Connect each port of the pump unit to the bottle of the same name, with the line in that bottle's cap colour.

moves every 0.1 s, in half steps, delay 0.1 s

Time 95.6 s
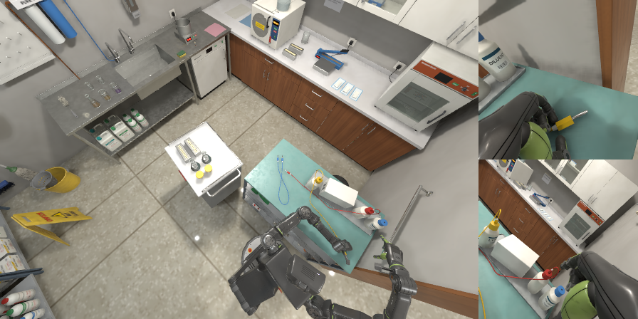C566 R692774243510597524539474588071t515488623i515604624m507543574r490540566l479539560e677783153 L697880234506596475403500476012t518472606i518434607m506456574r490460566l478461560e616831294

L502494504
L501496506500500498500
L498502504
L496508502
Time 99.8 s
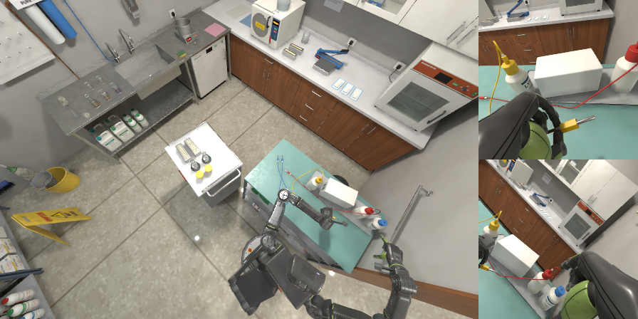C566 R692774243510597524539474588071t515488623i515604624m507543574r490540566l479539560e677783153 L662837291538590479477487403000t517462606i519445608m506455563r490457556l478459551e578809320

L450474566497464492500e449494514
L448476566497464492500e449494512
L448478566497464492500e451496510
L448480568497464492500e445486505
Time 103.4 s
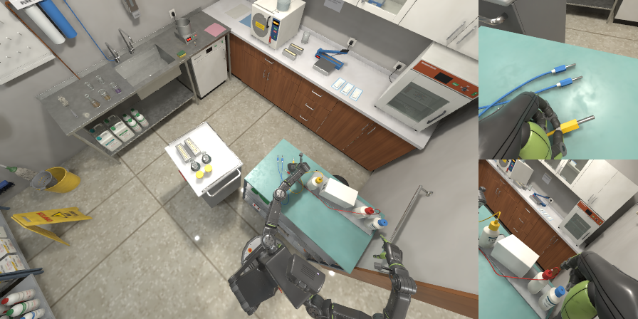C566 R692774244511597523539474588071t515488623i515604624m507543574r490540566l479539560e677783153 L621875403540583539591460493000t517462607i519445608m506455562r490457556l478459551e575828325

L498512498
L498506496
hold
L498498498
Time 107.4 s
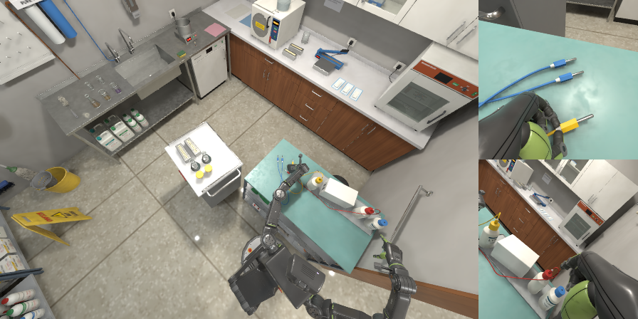C566 R692774244511597523539474588071t515488623i515604624m507543574r490540566l479539560e677783153 L621879403540583539591459493000t517463606i519444608m506457565r490458558l478460552e575830325

L498492498m500499505l500500504
L498488496i499497500
L498480496r500500502
L498466496i500501500l500500501
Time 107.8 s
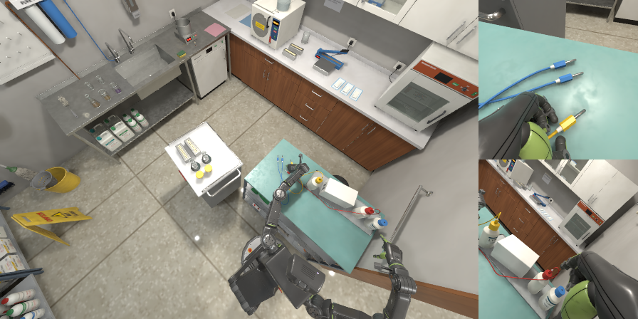C566 R692774244511597523539474588071t515488623i515604624m507543574r490540566l479539560e677783153 L621877403540583539591459493012t517472607i518434608m506456574r490460565l478461559e575829325

L498454496i500501500
L499448488
L502446478502504502500
L502450472508518505500
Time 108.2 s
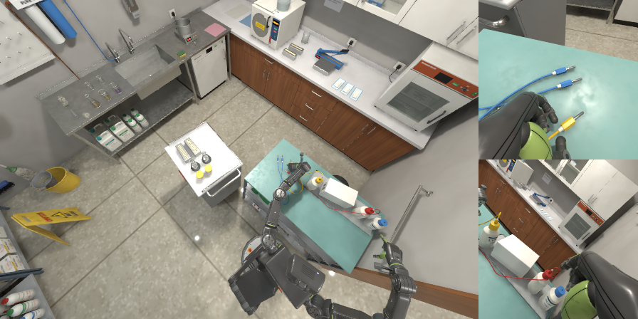C566 R692774244511597523539474588071t515488623i515604624m507543574r490540566l479539560e677783153 L621869402540583539591459493012t518472607i517434608m506456574r490460566l478461560e575825325

L503458466509530507500
L503462460511534509500e445486511
L506464454511534509500e445484505
L506468450511534509500
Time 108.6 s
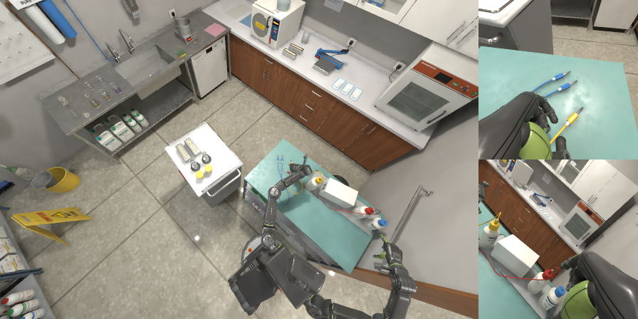C566 R692774244511597523539474588071t515488623i515604624m507543574r490540566l479539560e677783153 L622859395543582537590465473012t518472607i517434608m506456574r490460566l478461560e563822327

L506470448511534509500
L506470448511534509500
L506470448511534509500
L506472450511534509500
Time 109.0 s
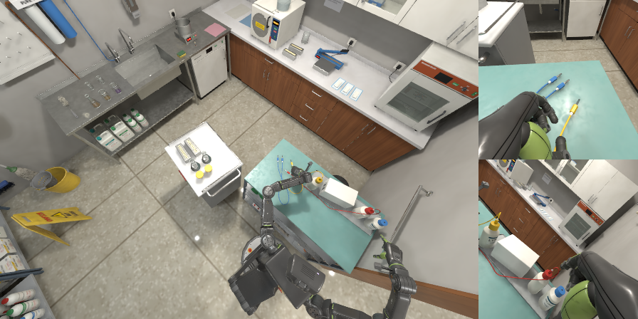C566 R692774244510597523539474588071t515488623i515604624m507543574r490540566l479539560e677783153 L624853384546582532581475447012t518472607i517434608m506456574r490460566l478461560e553820328

L508472451511536509500
L508472451511534509500
L506470450511534507500
L506470450511534507500
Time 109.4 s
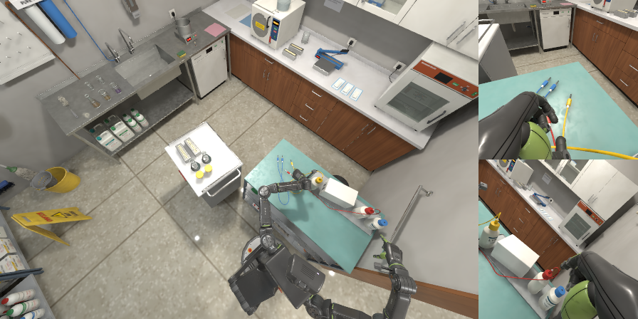C566 R692774244510597523539474588071t515488623i515604624m507543574r490540566l479539560e677783153 L626847373549583527565486426012t518472607i517434608m506456574r490460566l478461560e546819328

L506472450511534509500e478488496
L506472450511534509500
L506472450511534509500
L506472452511534509500
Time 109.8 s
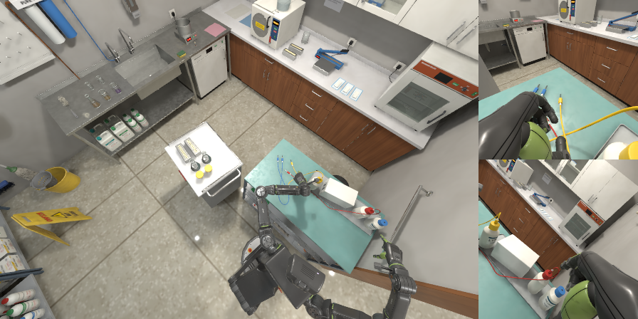C566 R692774244510597523539474588071t515488623i515604624m507543574r490540566l479539560e677783153 L628841362550584522544497410012t518472607i517434608m506456574r490460566l478461560e541817327

L508470451511534509500
L508470451511534509500
L506472450511534509500
L506470450511534509500
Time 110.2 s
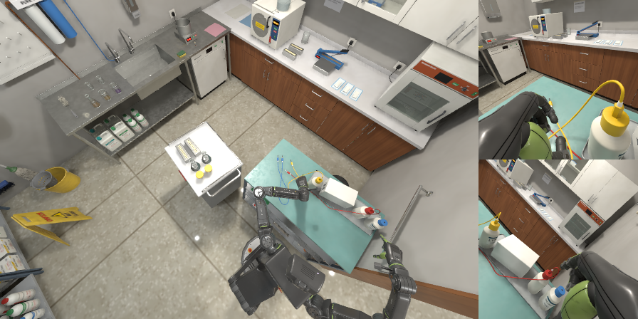C566 R692774244510597523539474588071t515488623i515604624m507543574r490540566l479539560e677783153 L629835352549586516519508402012t518472607i517434608m506456574r490460566l478461560e538817327

L508470451511536509500
L508472451511536509500
L508470451511534509500
L506472450511532509500e494484496
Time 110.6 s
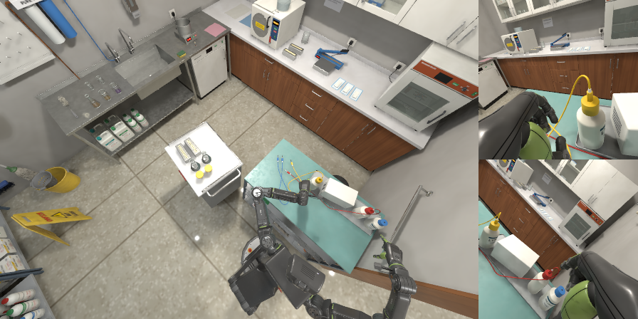C566 R692774244510597523539474588071t515488623i515604624m507543574r490540566l479539560e677783153 L631829341547588511491517402012t518472607i517434608m506456574r490460566l478461560e536815326

L506472448511534509500
L506470448511534509500
L508470451511534509500
L508472451511536509500
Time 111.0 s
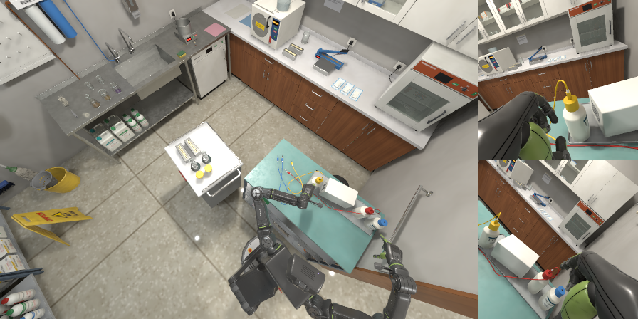C566 R692774244511597523539474588071t515488623i515604624m507543574r490540566l479539560e677783153 L633823330543590507466524409012t518472607i517434608m506456574r490460566l478461560e535812325

L506472448511534509500
L506472450511534509500
L508472451511534509500
L508470449511534507500
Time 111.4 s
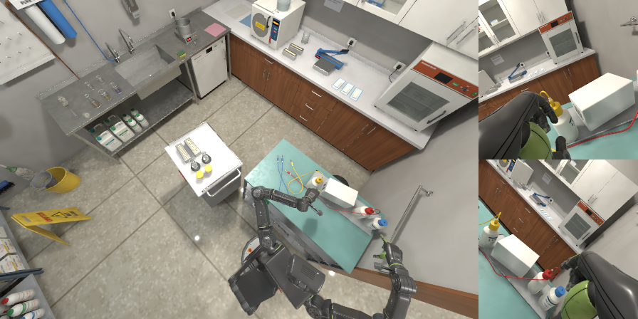C566 R692774244510597523539474588071t515488623i515604624m507543574r490540566l479539560e677783153 L635817320538593505441528424012t518472607i517434608m506456574r490460566l478461560e537810325

L506470450511534509500
L506472450511534509500e512478495
L508474452509532507500
L504482470506520504500
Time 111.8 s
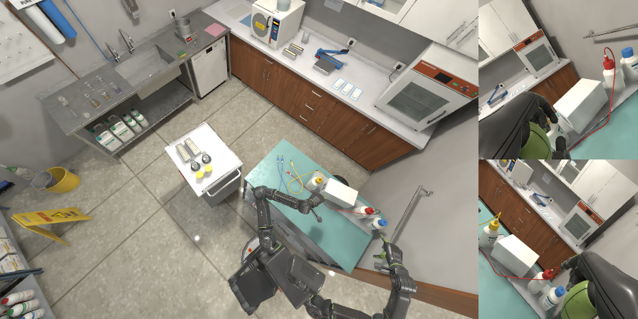C566 R692774244511597523539474588071t515488623i515604624m507543574r490540566l479539560e677783153 L637811309533594504422529445012t518472607i517434608m506456574r490460566l478461560e540806324

hold
hold
hold
hold
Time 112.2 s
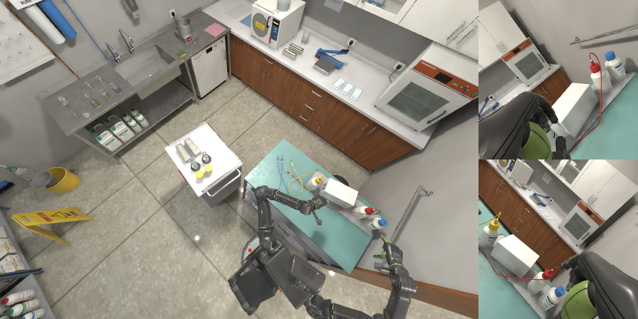C566 R692774244510597524539474588071t515488623i515604624m507543574r490540566l479539560e677783153 L637809305531595503416529453012t518472607i517434608m506456574r490460566l478461560e541804324

hold
L502488476506514504500
L506476456511528509500
L508472452511532507500
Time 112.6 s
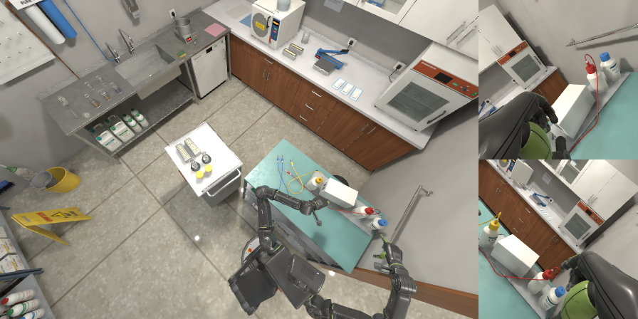C566 R692774244511597523539474588071t515488623i515604624m507543574r490540566l479539560e677783153 L638808302529596504413528460012t517472607i517434608m506456574r490460566l478461560e542804324

L506476456509528507500
L503482468508520505500
L502488480504514502500
L499492490502506502500
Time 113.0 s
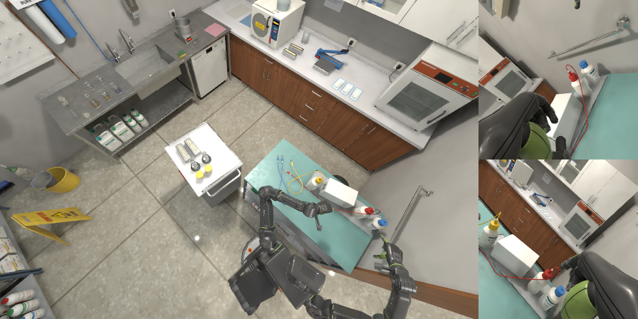C566 R692774244510597524539474588071t515488623i515604624m507543574r490540566l479539560e677783153 L639803294526597505406526479012t518472607i517434608m506456574r490460566l478461560e547800323

hold
L498498498
hold
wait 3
R498492498 L498492498e496492498
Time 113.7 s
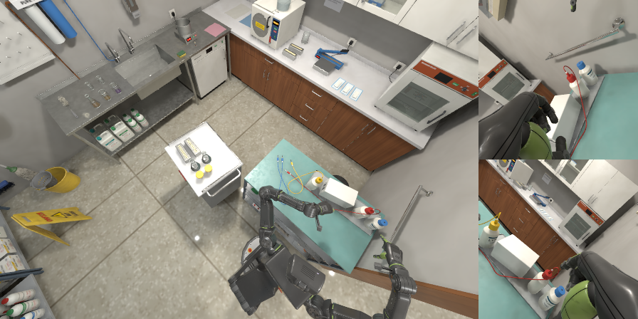C566 R692774244510597524539474588071t515488623i515604624m507543574r490540566l479539560e677783153 L639803294525597505405525481012t517472607i517434608m506456574r490460566l478461560e548800323

R498480498e498482498 L498480498e496480498
R496466498e498466496 L498466498e498468500
R498454498e498458498 L498454498e500460500
R498446498e498456504 L498446498e502456498
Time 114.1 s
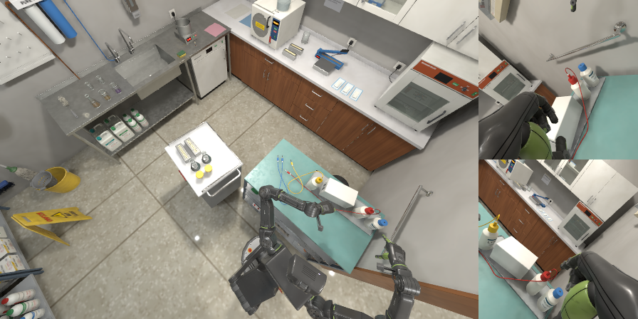C566 R692769244511597524539474588071t515488623i515604624m507543574r490540566l479539560e676779153 L639798293525597505405525481012t518472607i517434608m506456574r490460566l478461560e548795322

R498448498e498456504 L498448498e502456498
R498456498e500460500 L498456498e500460500
R498460498e500460498 L498458498e498460500
R498460498e500460498 L498458498e498462500
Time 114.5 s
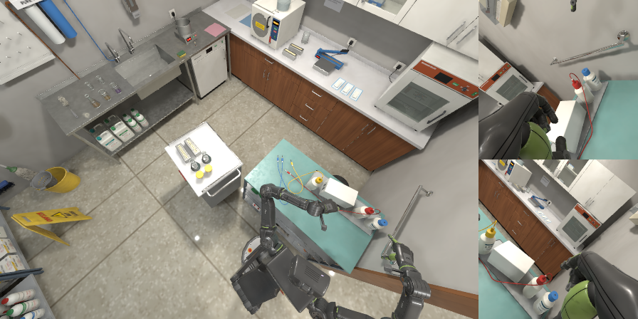C566 R692758244510597524539474588071t515488623i515604624m507543574r490540566l479539560e676769153 L639787293525597505405525481012t518472607i517434608m506456574r490460566l478461560e548786322

R498458498e500462500 L498460498e500462502
R496458498e502462498 L498460500e498462502
R496460498e502460498 L498460500e498460502
R498456498e500458500 L498456498e500458500
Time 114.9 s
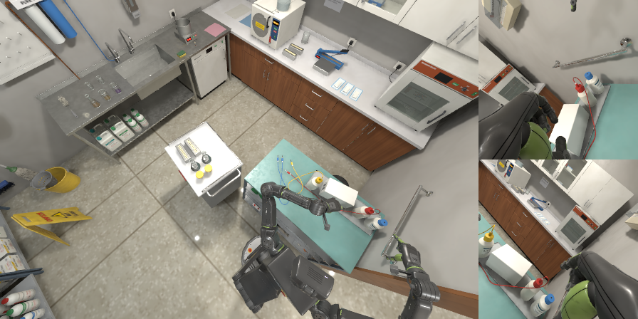C566 R692749244511597524539474588071t515488623i515604624m507543574r490540566l479539560e676760153 L639778294525597505405525481012t517472607i517434608m506456574r490460566l478461560e548777322

R500456498e500460500 L498456498e500460500
R498462498e502462498 L498460498e500462502
R498470498e505466492 L498470498e496464504
R498482498e504480494 L498482498e496478502
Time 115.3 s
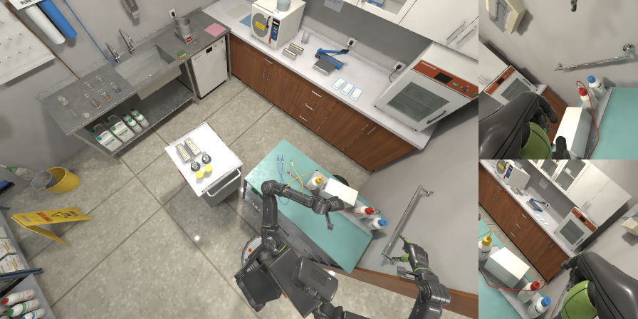C566 R692740244511597524539474588071t515488623i515604624m507543574r490540566l479539560e676751153 L639769294525597505405526481012t517472607i517434608m506456574r490460566l478461560e548767322

Re502496498
hold
hold
L498496496
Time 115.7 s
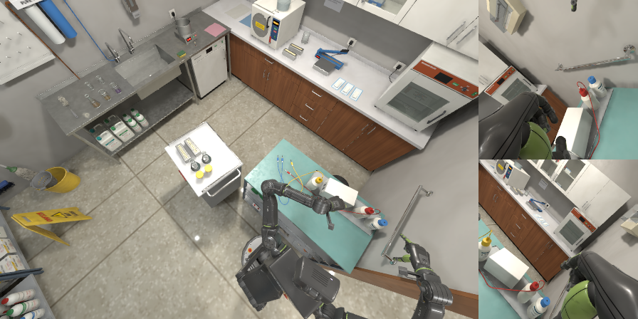C566 R692740244510597524539474588071t515488623i515604624m507543574r490540566l479539560e677748152 L639769294525597505405525481012t518472607i517434608m506456574r490460566l478461560e548765322

hold
hold
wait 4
B500501501
B499504505
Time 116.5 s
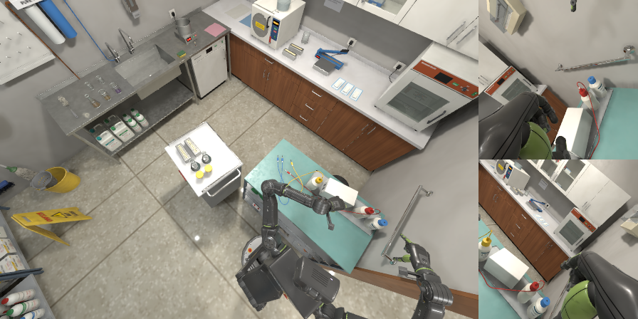C566 R692739244510597524539474588071t515488623i515604624m507543574r490540566l479539560e677748152 L639768294525597505405525481012t518472607i517434608m506456574r490460566l478461560e548765322

B498509512
B497515518
B496520524
B495525531
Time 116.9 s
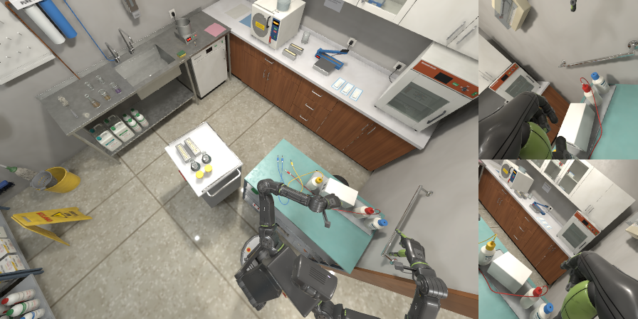C566 R687739251509597524536474590071t515488623i515604624m507543574r490540566l479539560e675748158 L632768299524597506406525477012t518472607i517434608m506456574r490460566l478461560e541764324

B494530537
B493534542
B492538547
B491542553
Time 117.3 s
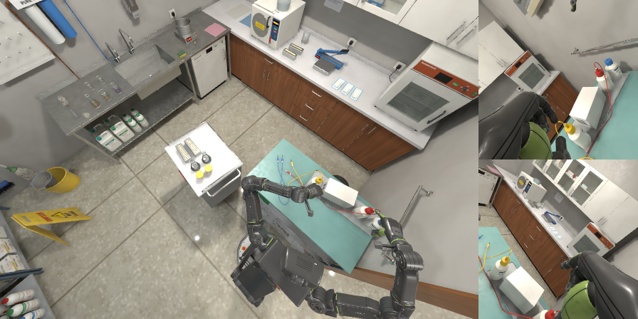C566 R669739274506597525525474593071t515488623i515604624m507543574r490540566l479539560e669748178 L609768315524597509409525466012t517472607i517434608m506456574r490460566l478461560e518765328

B489546558
B488550562
B488552565
B487555569
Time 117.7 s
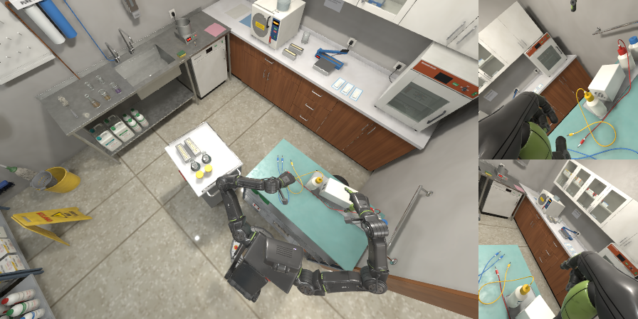C566 R637739303502597526507474596071t515488623i515604624m507543574r490540566l479539560e656748208 L571768333522597513417525450012t517472607i517434608m506456574r490460566l478461560e480765329

B485558573
B485559574
B485562577
B485562578
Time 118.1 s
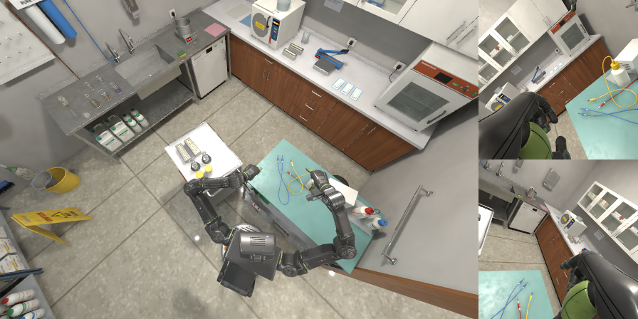C566 R591739331496597525485474596071t515488623i515604624m507543574r490540566l479539560e631748242 L519768345518597518431525433012t517472607i517434608m506456574r490460566l478461560e432764321

B484564581
B484563580
B484564579
B484564579
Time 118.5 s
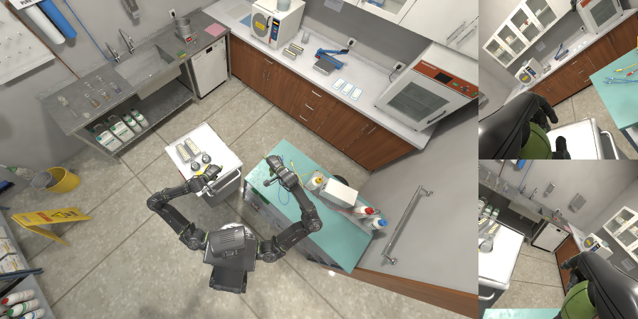C566 R534739349490597523462474589071t515488623i515604624m507543574r490540566l479539560e596748272 L462769344514597521449525418012t517472607i517434608m506456574r490460566l478461560e384764300

B484563579
B484562578
B485560576
B485558573
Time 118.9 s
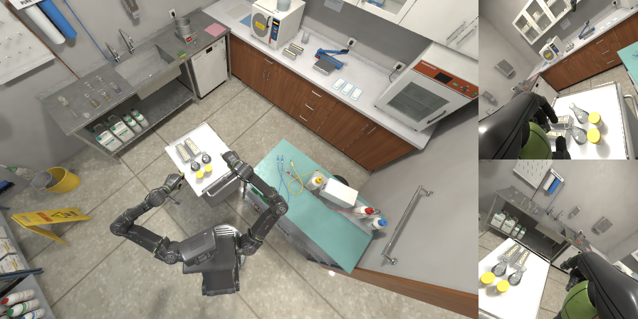C566 R476739352485597520442474577071t515488623i515604624m507543574r490540566l479539560e554748292 L407768330508597524471525408012t517472607i517434608m506456574r490460566l478461560e342764268

B486555569
B487554567
B489550563
B490546558
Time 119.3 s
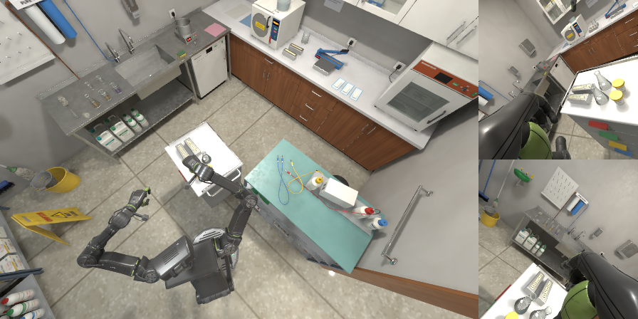C566 R426739343481597517427474563071t515488623i515604624m507543574r490540566l479539560e514748301 L363768306503597525491526404012t517472607i517434608m506456574r490460566l478461560e312764232

B490543554
B491539549
B492535543
B494530538
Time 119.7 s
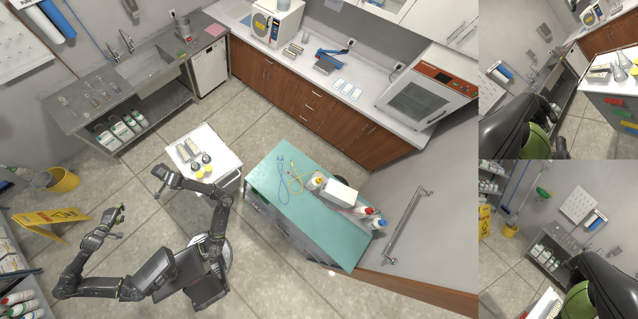C566 R390739329478597513418474550071t515488623i515604624m507543574r490540566l479539560e483748303 L334768283499597525507526404012t517472607i517434608m506456574r490460566l478461560e295764200

B495525532
B496521526
B497516519
B498511513
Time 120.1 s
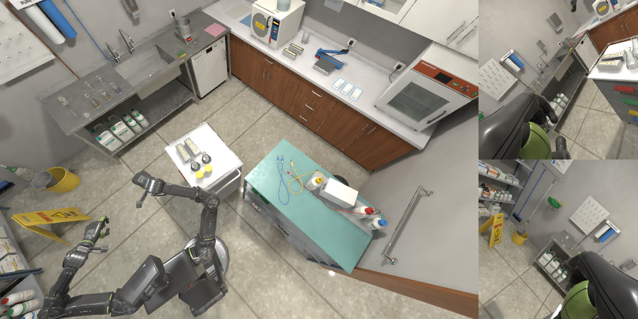C566 R371739319477597511413474543071t515488623i515604624m507543574r490540566l479539560e463748301 L319768268496597525516526405012t517472607i517434608m506456574r490460566l478461560e288764179

B499505507
hold
hold
L504498500
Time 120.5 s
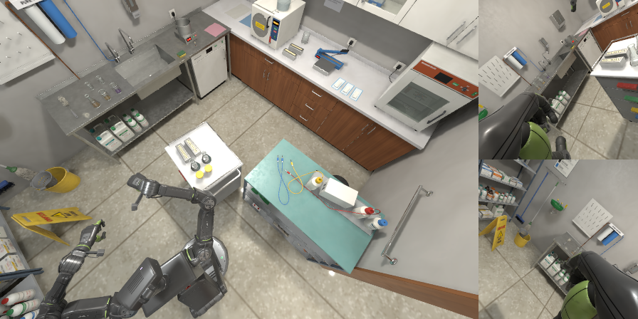C566 R367739316477597511412474541071t515488623i515604624m507543574r490540566l479539560e458748300 L317768265496597525517526405012t517472607i517434608m506456574r490460566l478461560e286764174

hold
hold
hold
hold
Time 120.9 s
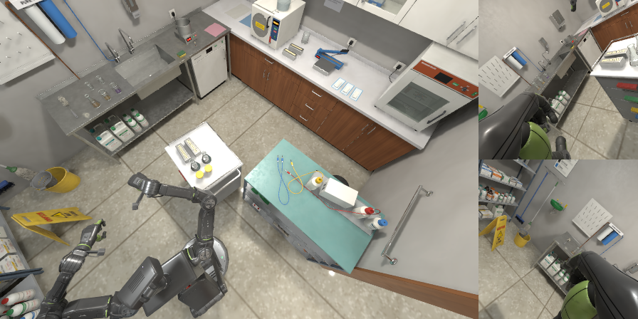C566 R368739317477597511412474541071t515488623i515604624m507543574r490540566l479539560e458748300 L317768265496597525517525405012t517472607i517434608m506456574r490460566l478461560e286765174

hold
hold
hold
hold
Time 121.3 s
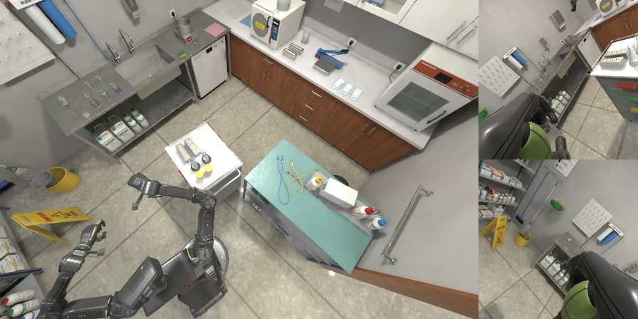C566 R368739317477597511412474541071t515488623i515604624m507543574r490540566l479539560e458748300 L317768265496597525517525405012t518472607i517434608m506456574r490460566l478461560e286765174

B503500500
B507501500
B511502500
B514502500
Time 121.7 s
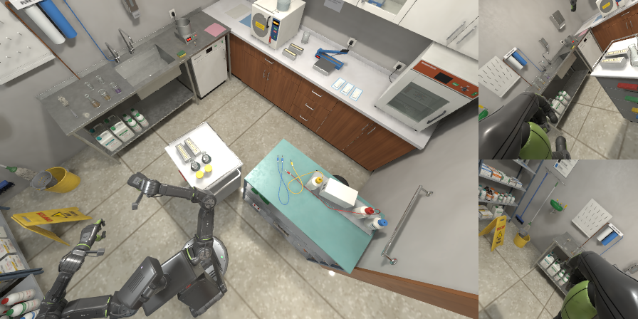C566 R367739318476597511413474541071t515488623i515604624m507543574r490540566l479539560e458748301 L316768266495597525517526405012t518472607i517434608m506456574r490460566l478461560e285765175

B517502500
B520503500
B523504500
B526504500
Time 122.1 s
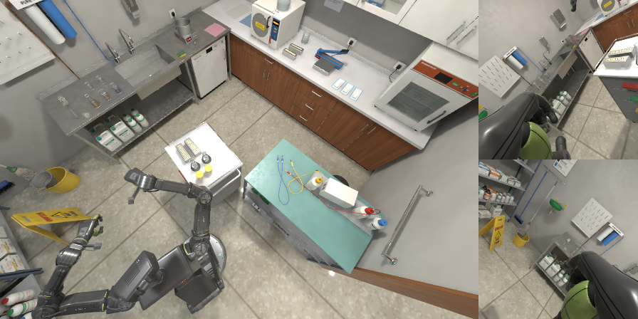C566 R361739324477597511413474541071t515488623i515604624m507543574r490540566l479539560e452748306 L310768272496597525517525405012t517472607i517434608m506456574r490460566l478461560e280765180

B529504500
B532505500
B535506501
B539506501
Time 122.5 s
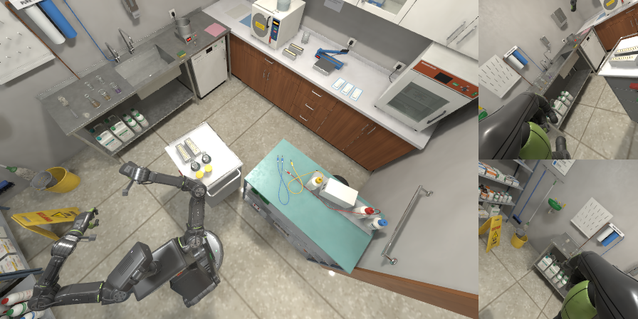C566 R351739334477597511413474541071t515488623i515604624m507543574r490540566l479539560e443748315 L301768282495597525517525405012t517472607i517434608m506456574r490460566l478461560e271765190

B541506500
B544507500
B545507500
B548507500
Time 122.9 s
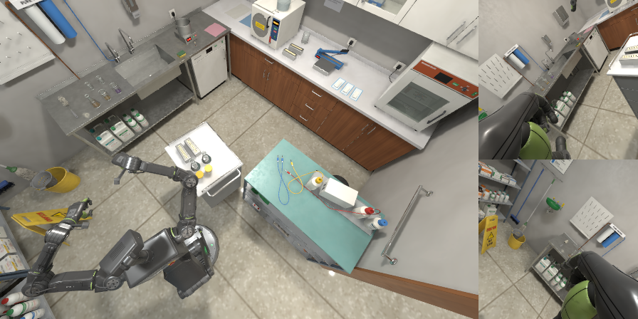C566 R338739347477597511412474541071t515488623i515604624m507543574r490540566l479539560e430748329 L287768295495597525517525405012t518472607i517434608m506456574r490460566l478461560e259765203

B550507500
B552508501
B554509501
B555509500
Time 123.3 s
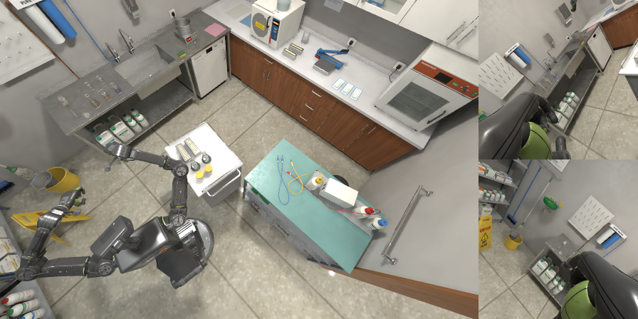C566 R322739364477597511412474541071t515488623i515604624m507543574r490540566l479539560e415748345 L271768312495597525518525405012t518472607i517434608m506456574r490460566l478461560e243765219

B556508500
B558509500
B559509501
B560509500
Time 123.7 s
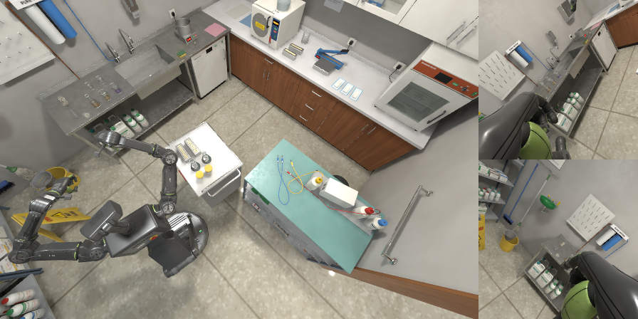C566 R304739382477597511412474541071t515488623i515604624m507543574r490540566l479539560e397748363 L253768330495597525518525405012t518472607i517434608m506456574r490460566l478461560e225765237

B560509500
B561510500
B562510501
B563510501
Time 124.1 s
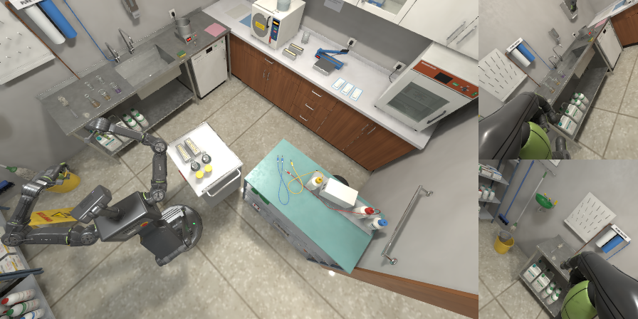C566 R285739402477597511412474541071t515488623i515604624m507543574r490540566l479539560e378748383 L234768350495597525518525405012t517472607i517434608m506456574r490460566l478461560e207765256

B562509500
B561509500
B561509500
B561509501
